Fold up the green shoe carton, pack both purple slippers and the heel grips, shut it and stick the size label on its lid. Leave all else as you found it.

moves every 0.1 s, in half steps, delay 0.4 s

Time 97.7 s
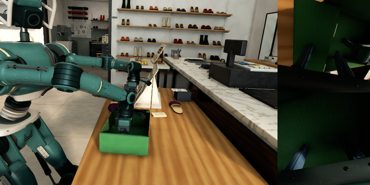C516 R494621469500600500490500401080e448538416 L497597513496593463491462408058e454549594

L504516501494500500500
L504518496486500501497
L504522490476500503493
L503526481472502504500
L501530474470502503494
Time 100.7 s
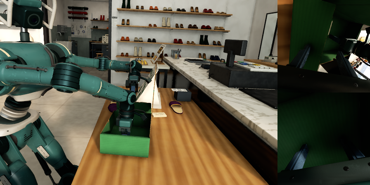C516 R495621468500600500489500401080e448538415 L498587516498577436496436424068e446553603

L504480504497498500517
L503482505
L502484504497498500500
L503492500
hold
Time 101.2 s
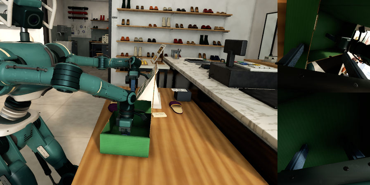C516 R495621468500600500489500401080e448538415 L498581517499575433498433425102e444551605

L503502500
hold
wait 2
L504504501
hold
hold
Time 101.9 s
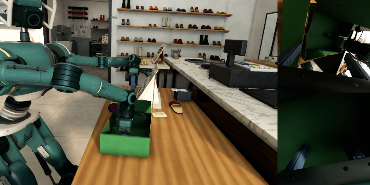C516 R495621468500600500489500401080e448538415 L498579518500574433499433426106e444550606

L503508505499498501500
L504532528490494502500
L506558553482492500500
L504576555479492500500
L504584541482494500500
L502590513482498500500e482528505
L502582486484500499500
L501544469490502499500
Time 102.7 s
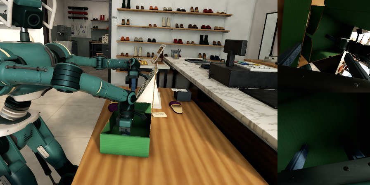C516 R495621468500600500489500401080e448538415 L499587526503567426502426433106e436555612

L499502459494506500500
L499476459497510500500
L499468459500510500500
L500472457500508500500
L500480455499508501500
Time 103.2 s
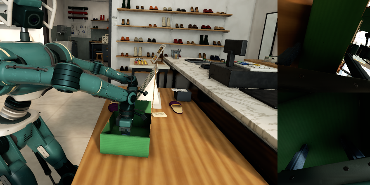C516 R495621468500600500489500401080e448538415 L498604524504556417502417444106e435562610

L499494453499510501500
L499504456500508500500
L500506473500504500500
hold
hold
